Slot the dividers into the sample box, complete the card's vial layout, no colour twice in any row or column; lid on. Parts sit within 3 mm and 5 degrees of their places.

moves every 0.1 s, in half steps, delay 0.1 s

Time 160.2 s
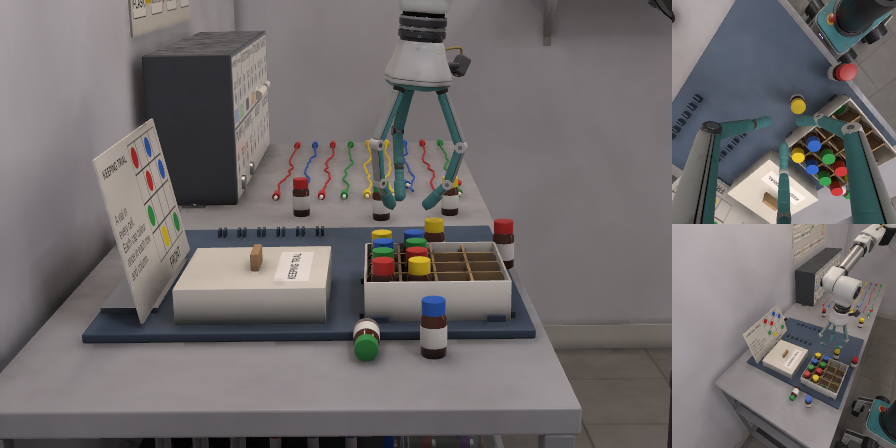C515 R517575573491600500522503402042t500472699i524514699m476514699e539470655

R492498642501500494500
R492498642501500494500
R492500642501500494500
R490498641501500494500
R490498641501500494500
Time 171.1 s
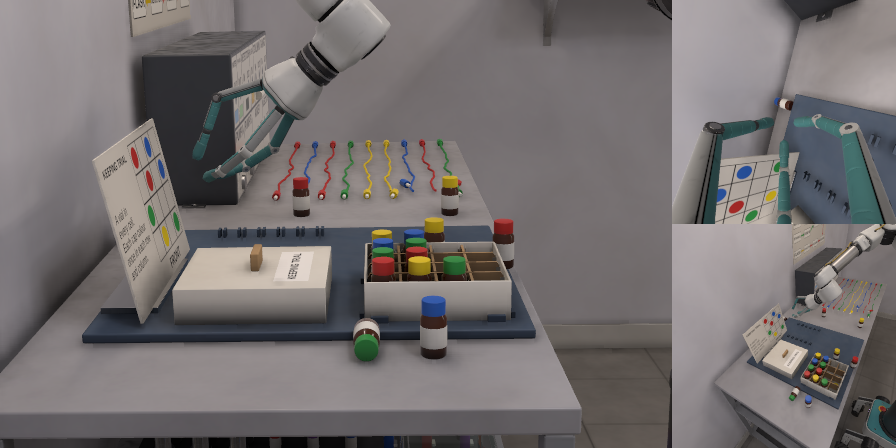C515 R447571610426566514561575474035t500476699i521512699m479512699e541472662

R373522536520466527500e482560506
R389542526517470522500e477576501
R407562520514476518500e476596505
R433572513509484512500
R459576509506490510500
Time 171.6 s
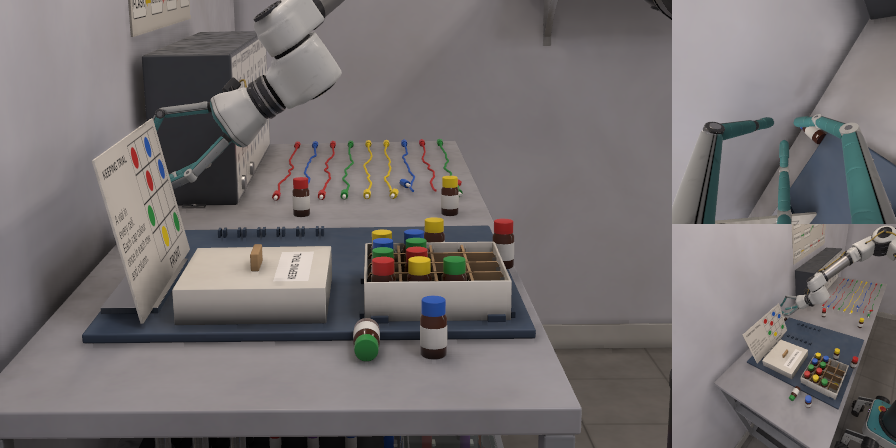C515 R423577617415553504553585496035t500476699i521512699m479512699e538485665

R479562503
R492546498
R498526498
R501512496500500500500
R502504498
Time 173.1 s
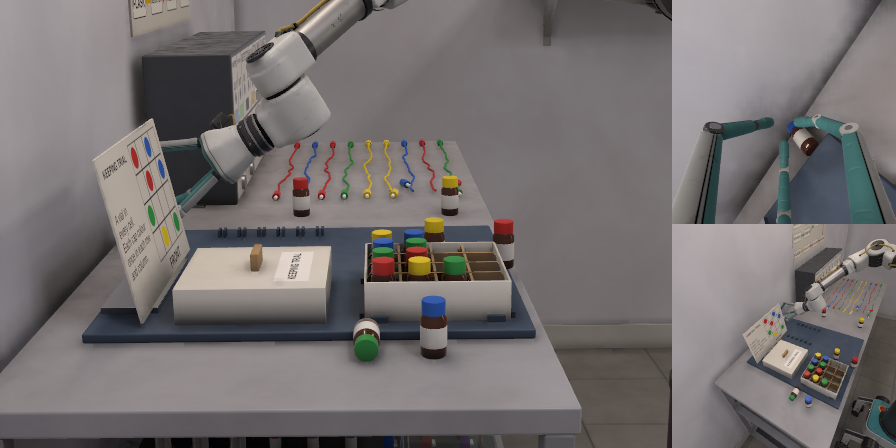C515 R418588618414550503550586499035t500476699i521512699m479512699e535498664

R480526499e490524479
R486522499e493522484
R492518498e494520488
R496512499e497516493
Re497512495
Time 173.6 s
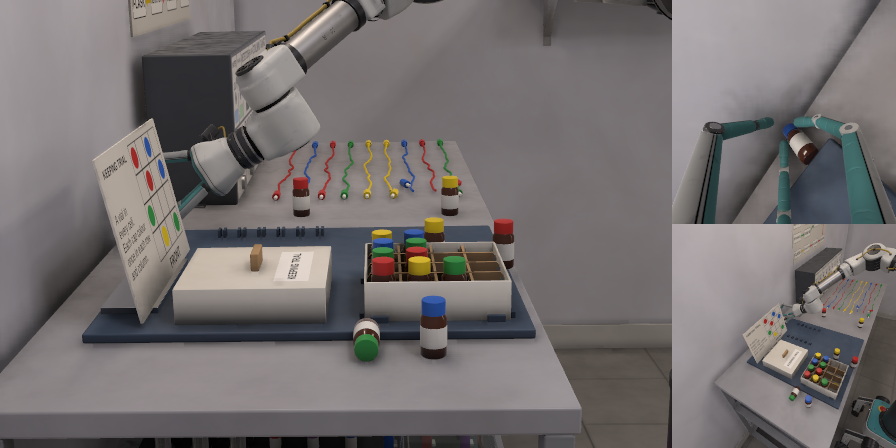C515 R414593618414550503550586499035t500476699i521512699m479512699e534501661

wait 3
R502498498
hold
hold
Rt500504500i497498500m503498500
hold
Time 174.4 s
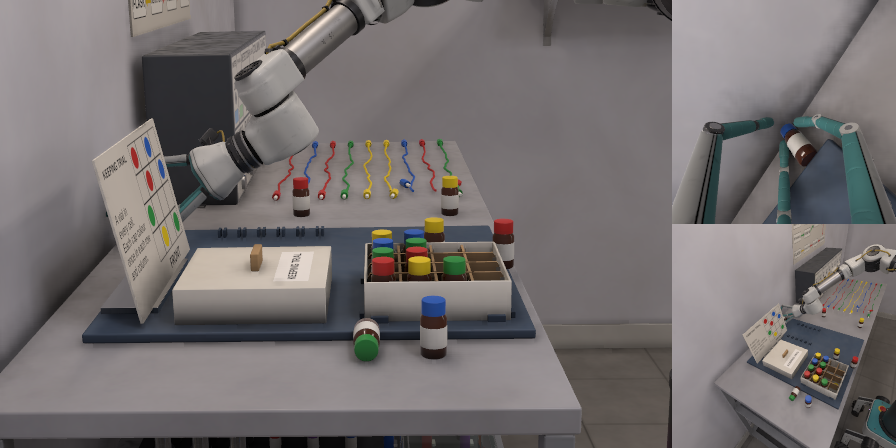C515 R414594618414550503550586499035t500476699i521512699m479512699e533503661

Rt500504500i497498500m503498500
Rt500504500i497499500m503498500
Rt500504500i497499500m503498500
Rt500499500i500501500m500500501
Rt500499500i498500500m502499500
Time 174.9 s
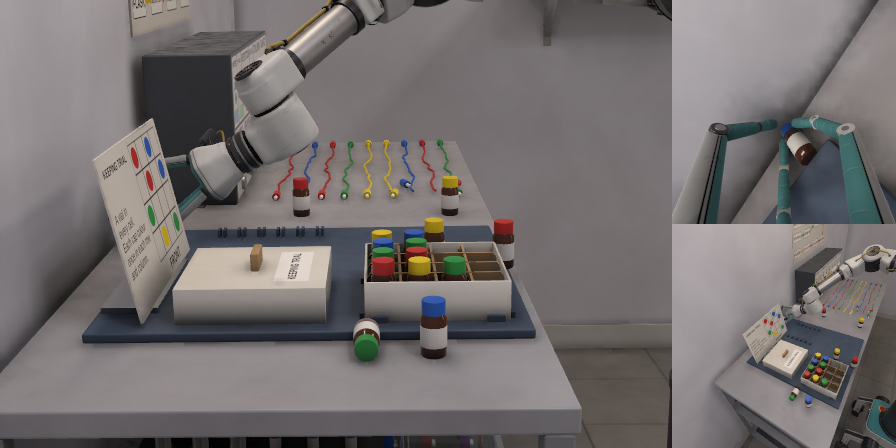C515 R414594618414550503550586499026t500482699i518510699m482510699e533503661

Rm502499499
Rt500502500i497499500m503498499
Rm503499499
hold
Ri497499499
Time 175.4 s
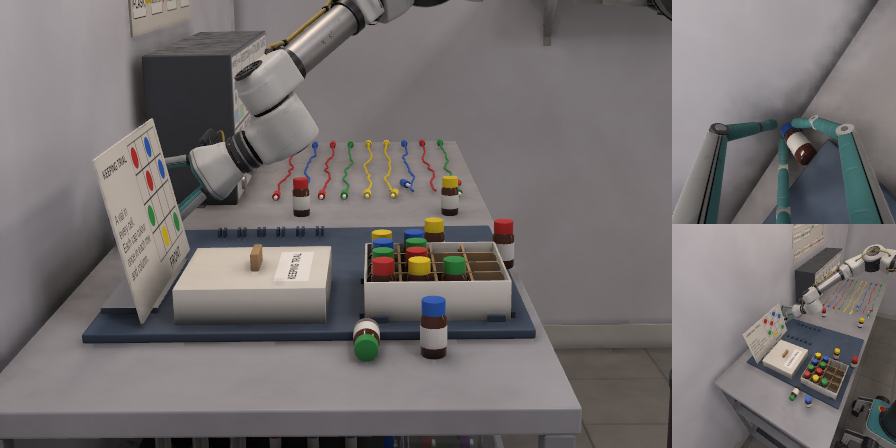C515 R414594618414550503550586499025t500483699i518510700m483509699e533503661

hold
hold
hold
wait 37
R503488497
R503476497
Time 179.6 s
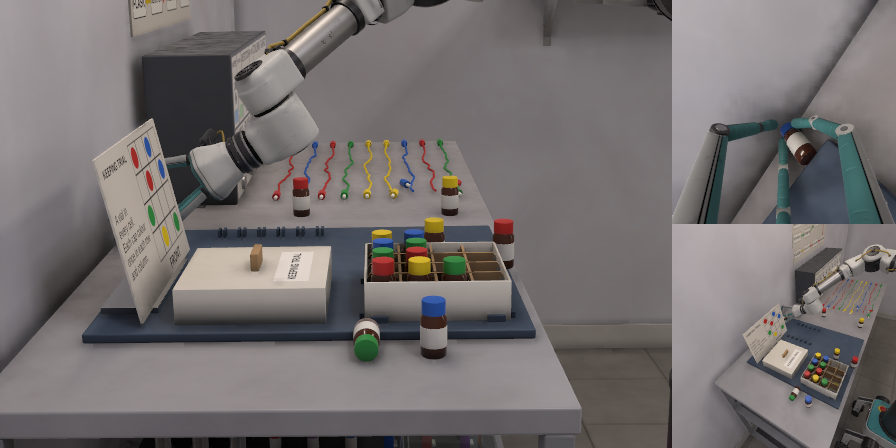C515 R414594618414550503550586499025t500483699i517509699m483509699e533503661

R505462497
R504450499e506468508
R506436499e508460510
R509426498e511452513
R523418497498500498500e516440518
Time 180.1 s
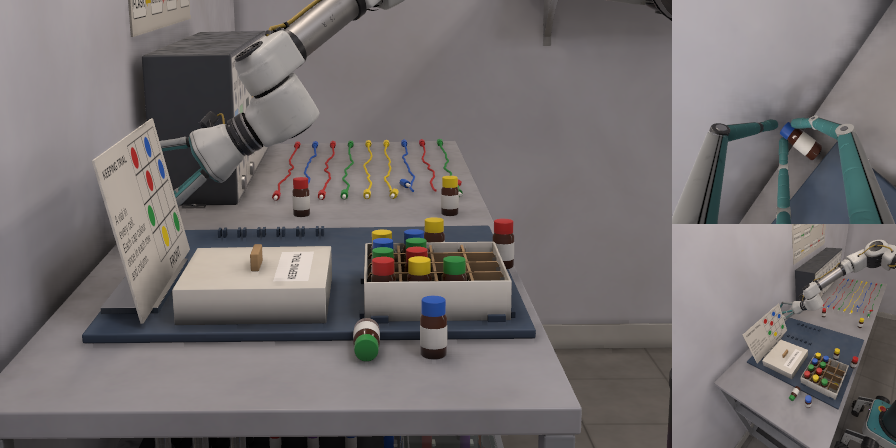C515 R415586618414550502550586499024t500483699i517509699m483509699e534498662

R538416496499500494500
R554426498500500482500t500501500i498499500m502499500e527438533
R566442497499500469500i499499500e529442533
R573460494498500456500i500500501e526452529
R577472493497500450500t500501500i499499500m502499500
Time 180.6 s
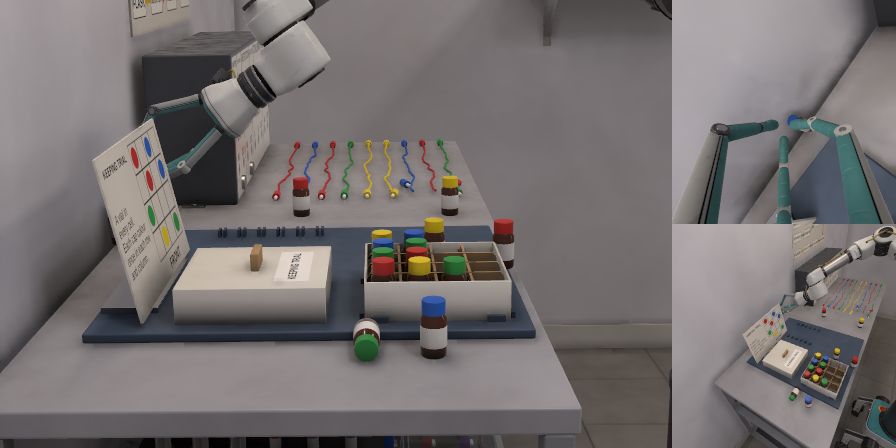C515 R423573618419559503559581498020t500484699i514508699m486508699e539485667

R578480491498500448500t500501500i498499500
R578486491498498446500t500500501i499500500m500500501
R576488489498498446500t500499500
R579488485498498446500t500499500i501500500m499501500
R578490481498500446500i501500500
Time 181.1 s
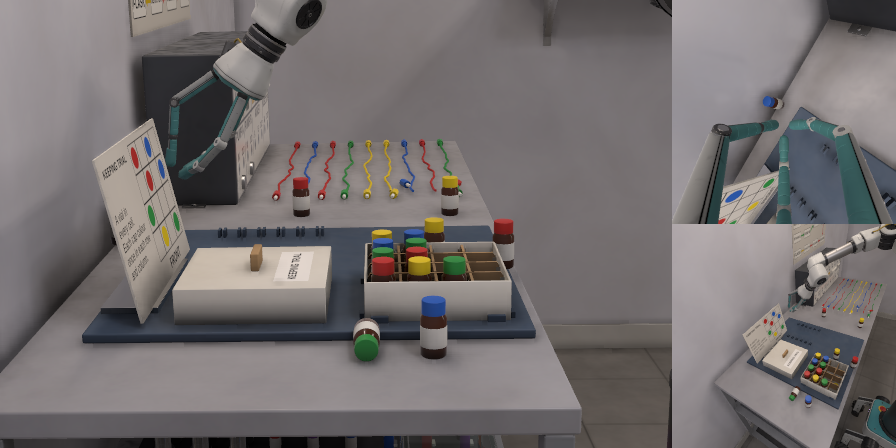C515 R440572617444583502583556498019t500484699i513508699m486508700e543479671

R577492477498500446500
R575492470498500446500
R572492463496500446500
R569492456498500446500
R566494454498500446500
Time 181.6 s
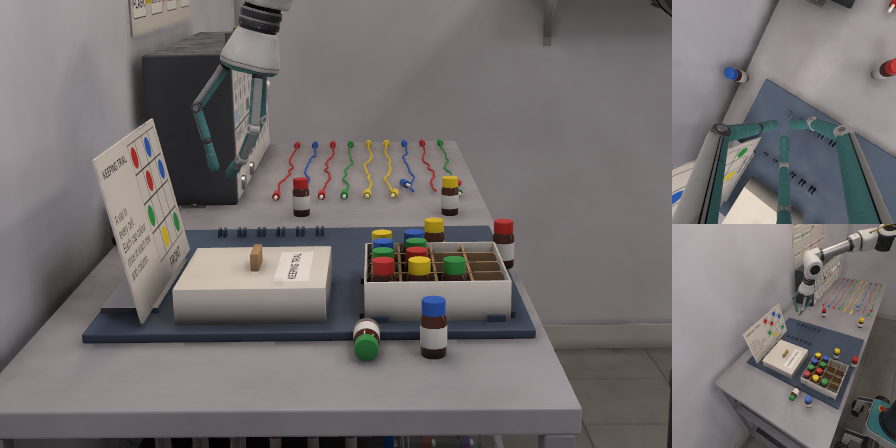C515 R456571612477597501597523497020t500484699i514508699m486509699e541481668

R563496449498498446500
R561496448498500448500
R558498452498500454500
R553496457498500463500
R543498467500500475500
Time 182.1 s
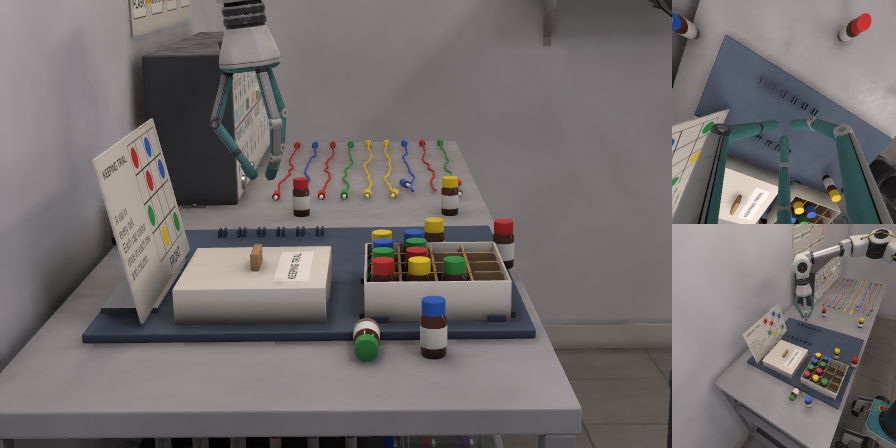C515 R470571603512599499599488497020t500484699i514508699m486509699e535486657

R532496477
R522498486
R512498492500500498500
hold
hold
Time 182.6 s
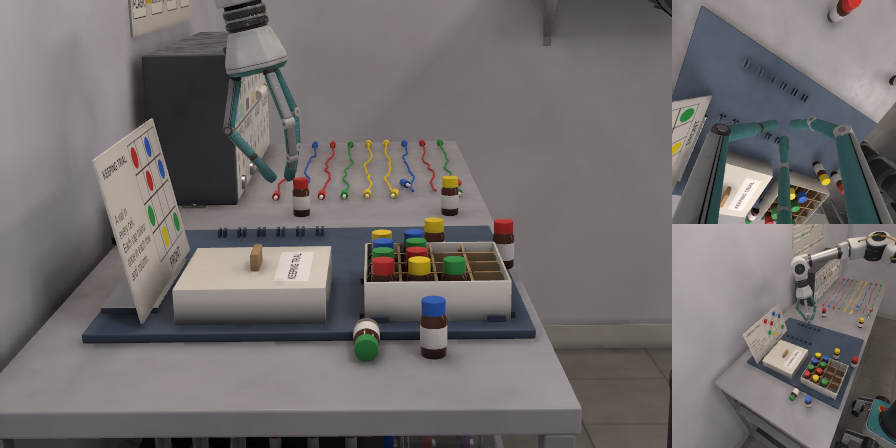C515 R476571599520598499598480497020t500484699i514508699m486509699e533487653

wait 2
R490498510500506502500t500497500i503502500m497501500
R475498521499512506500t500491500i508505500m492504500
R459498534499524512500t500491500m492504500
R452498540498534518500
R447498545497542522500i502501500
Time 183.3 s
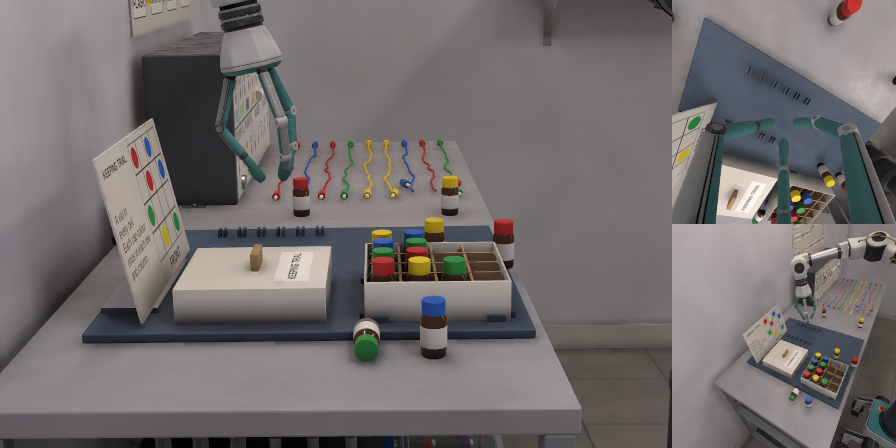C515 R473571602517598498598482492035t500476699i521512699m480512699e533488654

R445498545497544524500e512494536
R443500544497546524500
R440500540497546524500
R438500537497546524500
R437502533497546524500
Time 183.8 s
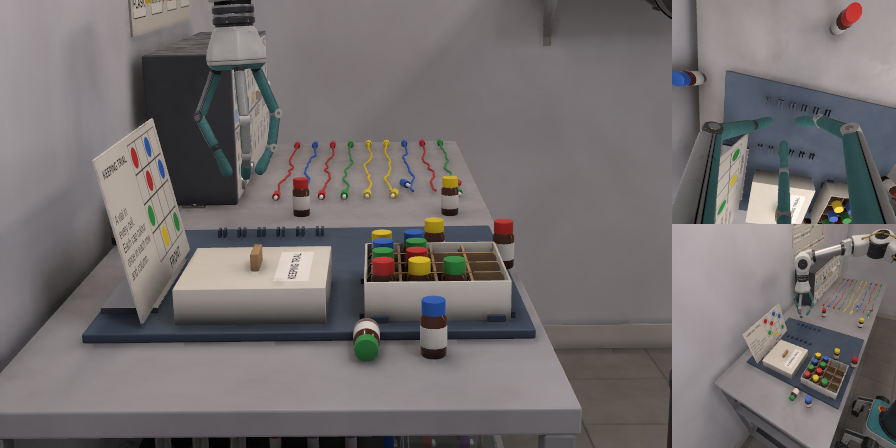C515 R460572611501600493593496464039t500474699i522513699m478513699e536487661

R436504530497546524500
R435506526497546524500
R433508522497546524500
R432510517497544524500
R432510511497546524500
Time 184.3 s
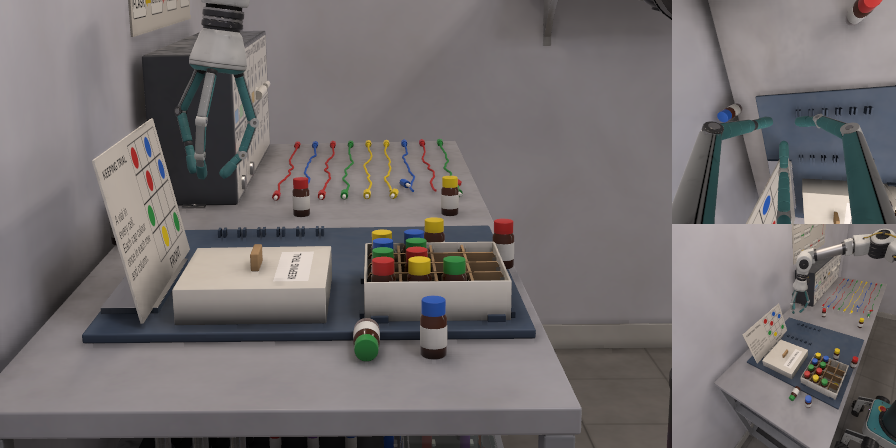C515 R446573617483598493577508436039t500474699i522513699m478513699e537487663

R431512505497546524500
R428512500499546524500
R427514496499542524500
R425514495498530518500
R428514492499518512500
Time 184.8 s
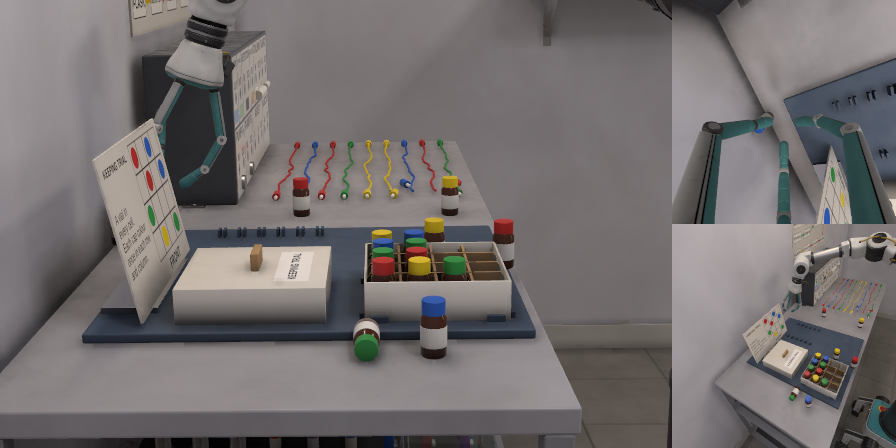C515 R430576619467594499552517416039t500474699i522513699m478513699e534490658

R440512494
R456508494
R475502494
hold
R498498498
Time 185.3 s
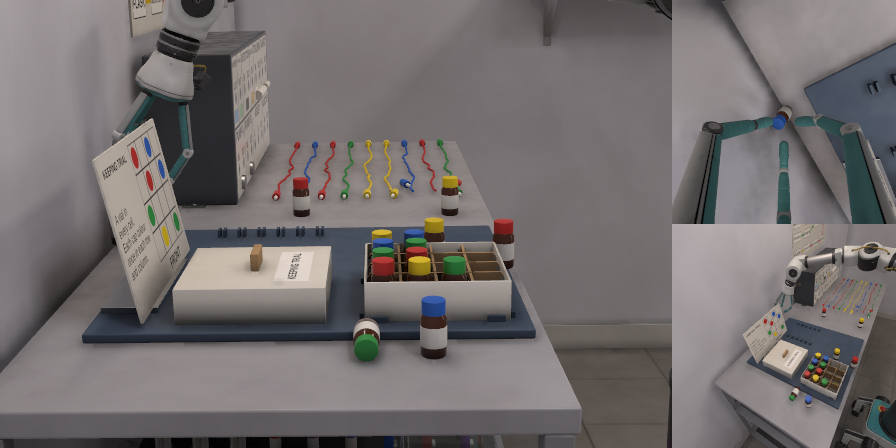C515 R418578618463593501544519412039t500474699i522513699m478513699e530497647

hold
hold
hold
R496506501
R487514503
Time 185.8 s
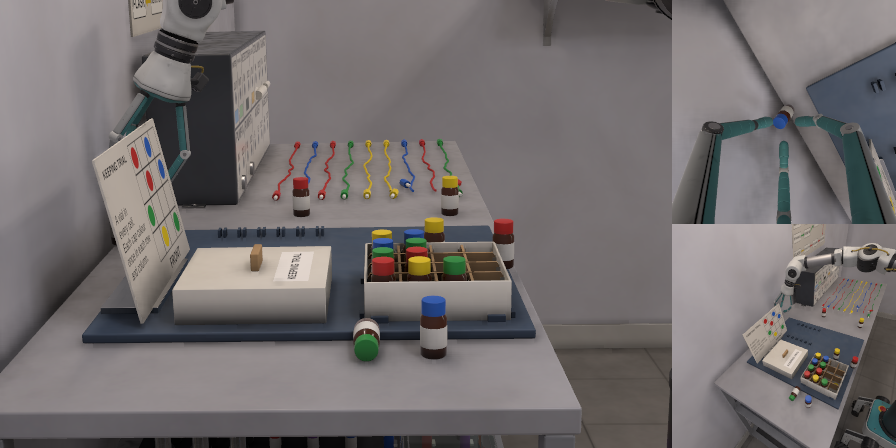C515 R418578618462593501544519412039t500474699i522513699m478513699e530498646

R483524504
R481530504
R487528501500500500500
R492526500
R498518498
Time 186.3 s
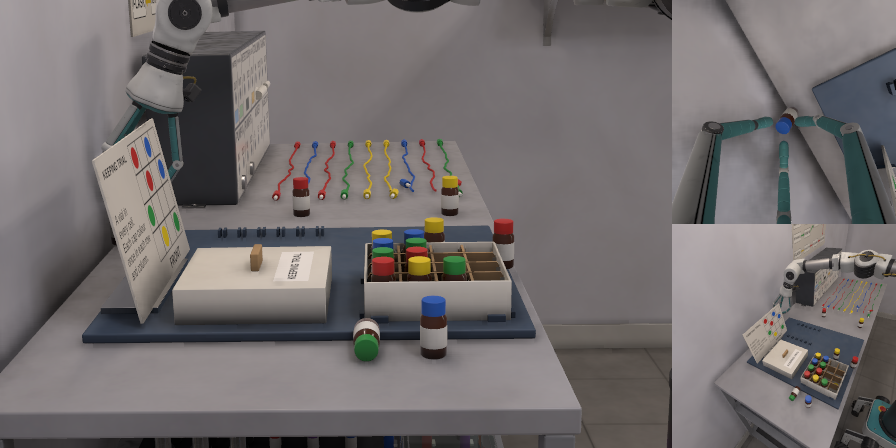C515 R414583619463593501544519412039t500474699i522513699m478513699e528504641

R500512498
hold
R504502499
hold
hold
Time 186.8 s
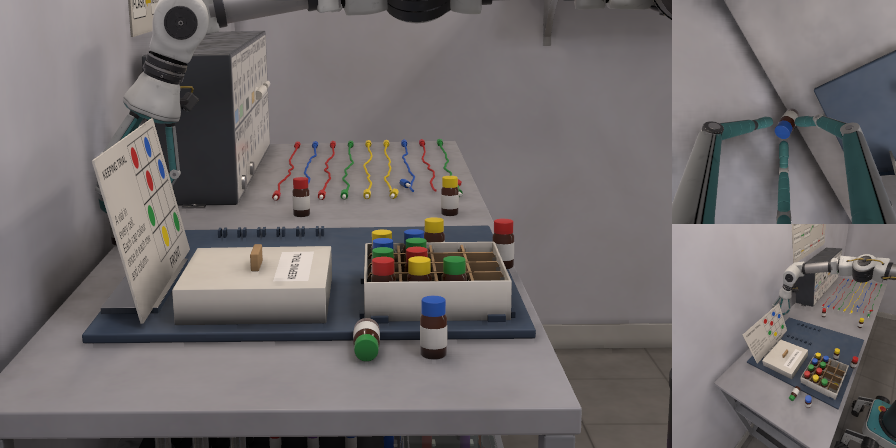C515 R413586619463593501544519412039t500474699i522513699m478513699e528508639

hold
hold
hold
R509496498
hold
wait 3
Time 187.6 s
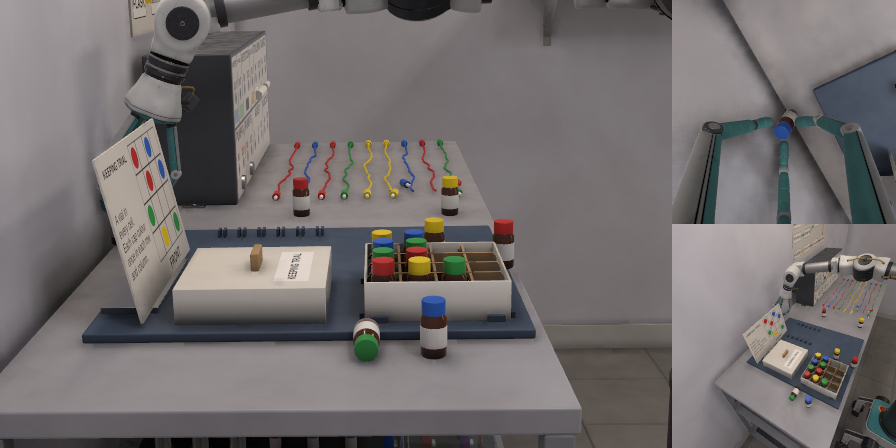C515 R414586619462593501544519412039t500474699i522513699m478513699e528507640

Rt500502500i498499500m502499500
Rt500505500i496498500m504498500
hold
Rt500505500i496498500m504498500
Rt500505500i496497500m504498500
Rt500505500i496497500m504498500
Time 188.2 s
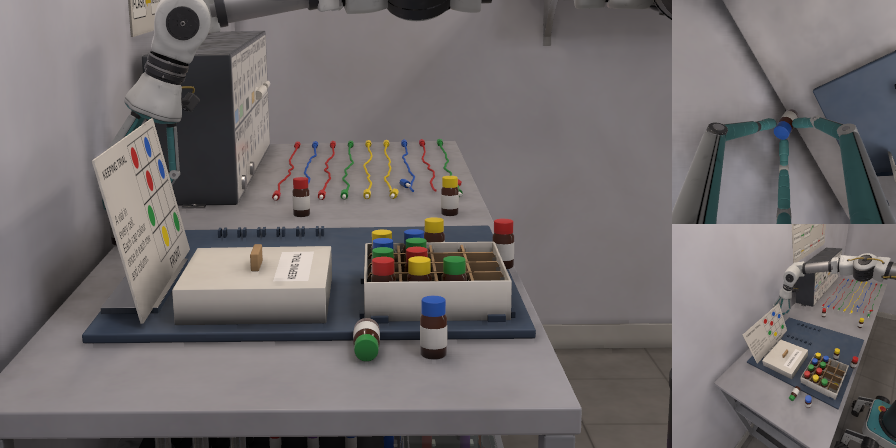C515 R414586619463593501544519412028t500480699i518511699m482510699e528507640

Rt500499500i496498500m500499500
R505498497t500499500i496498500m499500500
Ri496498500
Ri496498500
Rt500504499i496498499m505497499
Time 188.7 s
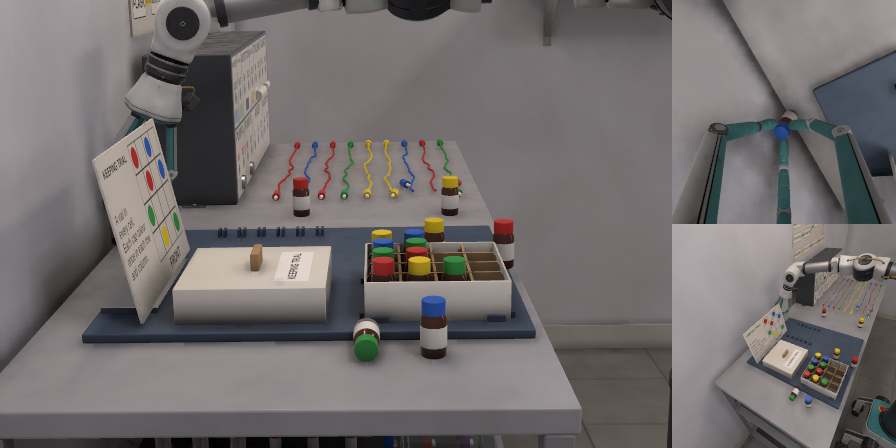C515 R414586619463593501544519412024t500480700i512507700m482510700e528507640

Rt500508497i492495496m511494496
Rt500507498m510494497
Rt500507498i491495496m511493496
Rt500508498i490495496m512492496
Rt500509497
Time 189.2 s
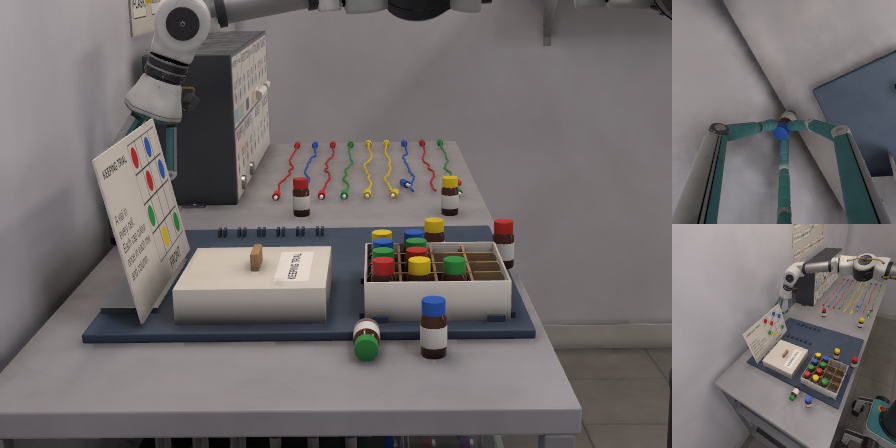C515 R414586619463593501544519412020t500482699i511506698m483510699e528507640

Ri489495496
Rm513491495
hold
R504492499t500510497i487493495m515489494
R511478498t500512496i485492494m517488493
R517456498
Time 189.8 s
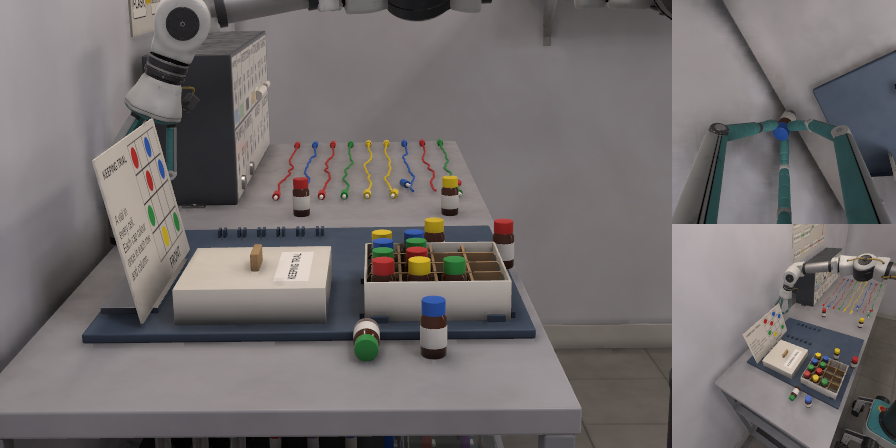C515 R414586619463593501544519412019t500483698i510506698m484510699e528507640

R529424498i485492494m518488493
R544398498t500512496i484492493
R564392498t500513496m519487492
R587400497e537392580
R612426497i483492493
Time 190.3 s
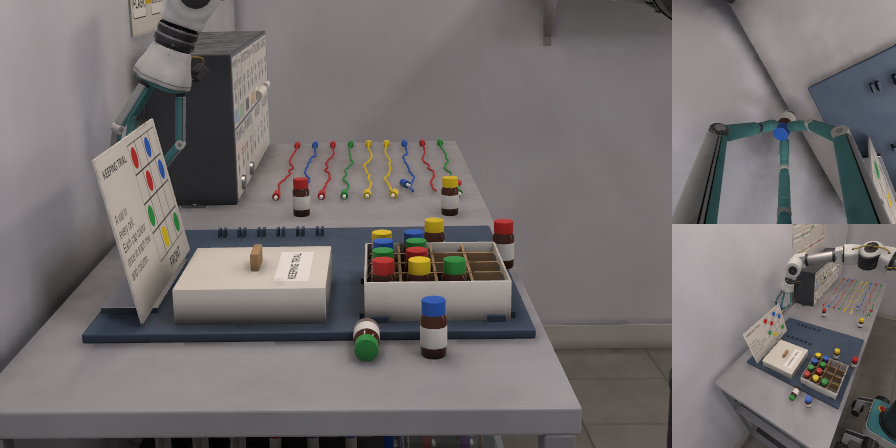C515 R419573619462593501544519412019t500483698i510506698m484510699e531494649

R632452495498502498500t500514496i482491493m521486492
R645474484498504498500
R649488468499508496500
R645496447499510496500e538456541
R639498429499512496500e528464523
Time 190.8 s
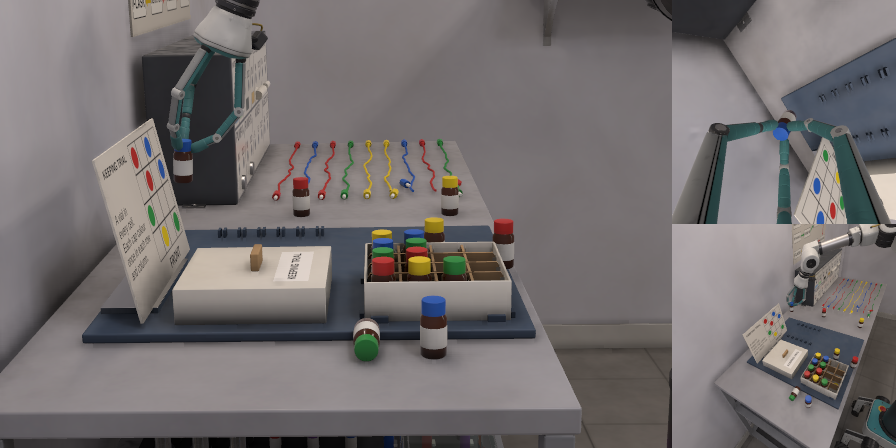C515 R443563618462592501542519411018t500483698i510506698m484510699e542474666

R629498413499512496500e516466500
R621496403498512498500
R615498393498512498500
R610498388498512498500
R604498384498512498500i483492493m521485491
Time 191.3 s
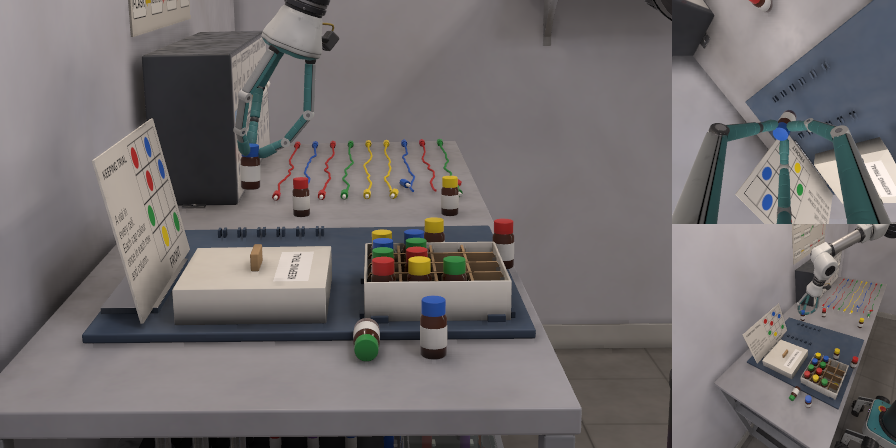C515 R468563602463593504535517408018t500483698i510506698m484510699e546465666

R603498384499512496500
R603498384499512496500e489466413
R603498382498512498500
R603498382498510498500
R603498382498510498500
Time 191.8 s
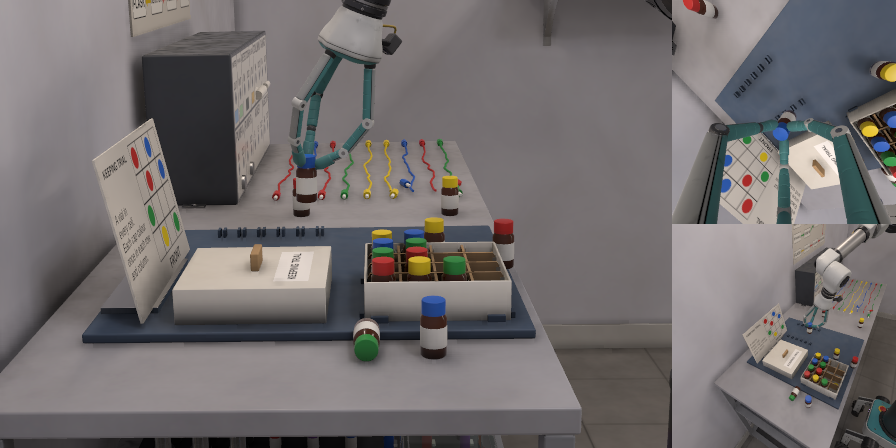C515 R489563579465594506527516405018t500483698i510506698m484510699e544458650

R603498384498512498500e503472388
R603498382498512498500e511468381
R603498382498512498500
R603498384498510498500
R597500389
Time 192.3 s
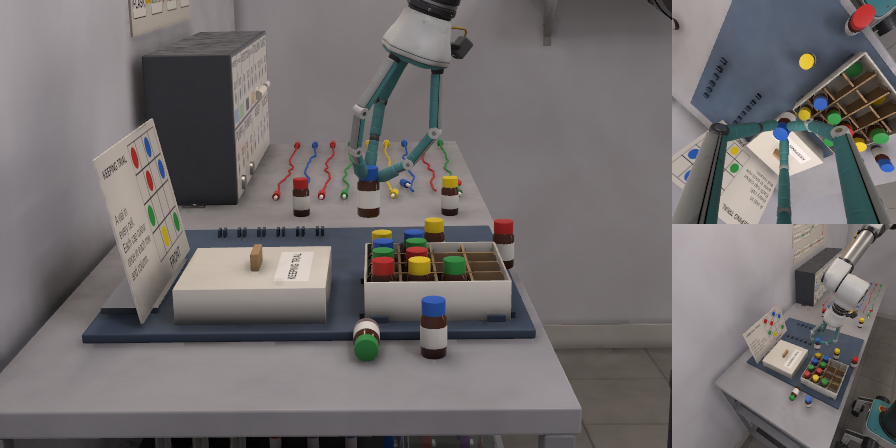C515 R509563557467594508520515403018t500483698i510506698m484510699e545451627

R592500396
R581502408500502500500e529488402
R567504423e542478405
R548508443e544474424
R533510462e537478445
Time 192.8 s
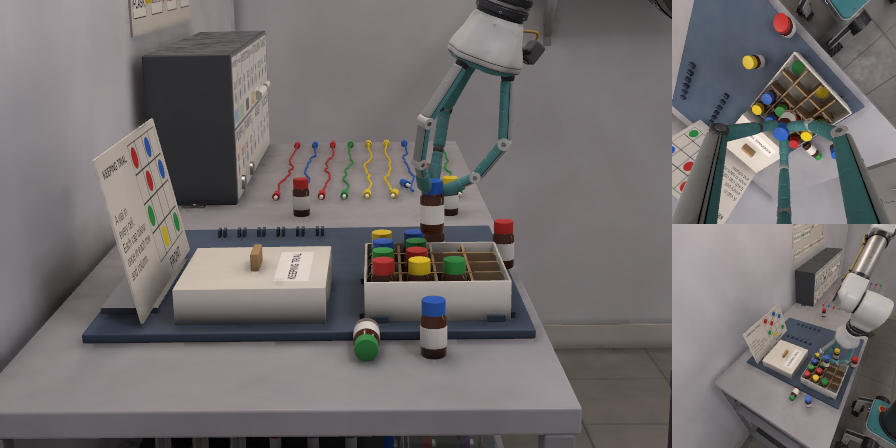C515 R526563537468594509517515403018t500483698i510506698m484510699e550448606

R519508480
hold
hold
hold
hold
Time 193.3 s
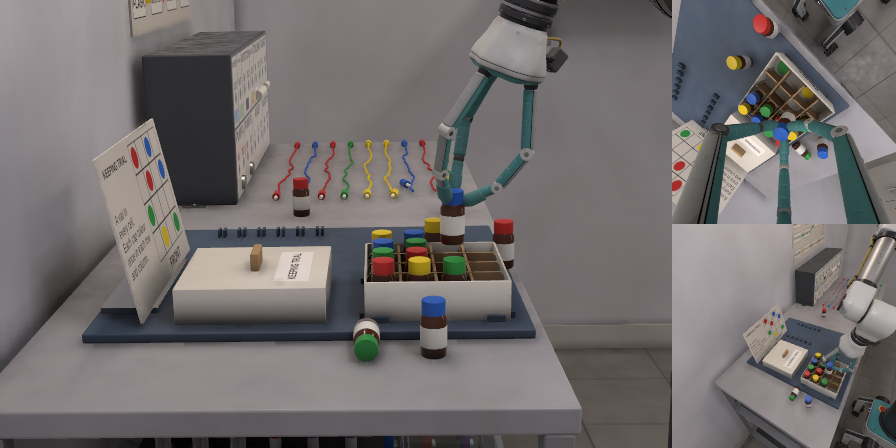C515 R530565532468594509517515403018t500483698i510506698m484510699e555445599

hold
hold
R498500502
hold
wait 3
R504512499e505500489
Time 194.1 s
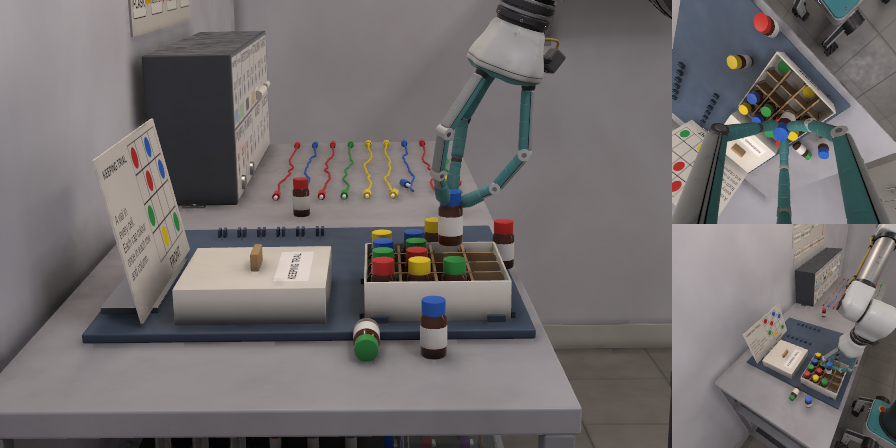C515 R529565532468594509517515403018t500483698i510506698m484510699e555446599

R504528499e512498476
R506546499e520500459
R504560499i483493493m521484490e524502450
R502566500e520508447
R500562500e507516459
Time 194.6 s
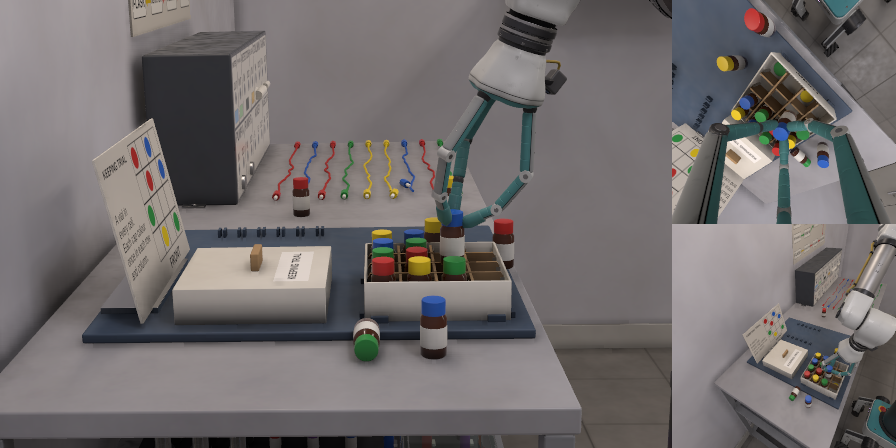C515 R530573532468594509517515403018t500483698i509506698m483509699e558445594

R500542502e500516475
R500522500e496510489
R500508500e497506497
Re496502501
hold
